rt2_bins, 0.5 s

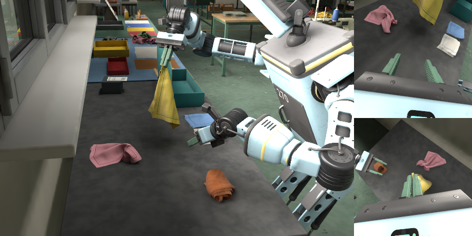R 597 -92 353, 36 49 -79, 82 -58 1, 3. L 507 145 138, 32 -71 -62, -91 -42 1, 64. Base. Camera 792 1245 710, -17 -90 -40, -98 18 2

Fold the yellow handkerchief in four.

0 119 128 127 126 131 192 245 143 129 125 112 119 105 98 128 128 128
